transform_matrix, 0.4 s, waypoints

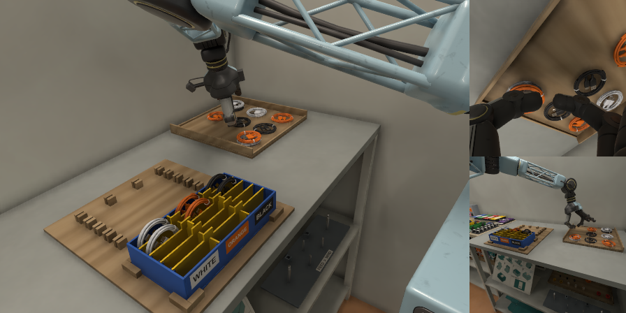R 814 -206 937, 2 -26 -96, 70 -68 20, 13, tips 0 -19 158, 30 122 160, 0 17 160, -30 125 157. Base. Camera 136 476 1339, 62 -62 -49, -73 -68 -5
matrix: 0.714 0.700 0.019 0.814 0.679 -0.685 -0.264 -0.206 -0.172 0.201 -0.964 0.937; gripper: 0.013; thumb: 0.000 -0.019 0.158; index: 0.030 0.122 0.160; middle: 0.000 0.017 0.160; ring: -0.030 0.125 0.157
base: 0.000 0.000 0.000

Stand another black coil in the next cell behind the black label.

matrix: 0.817 0.575 -0.044 0.856 0.541 -0.791 -0.286 -0.277 -0.199 0.210 -0.957 0.914; thumb: 0.000 -0.020 0.158; index: 0.030 0.126 0.155; ring: -0.030 0.124 0.157
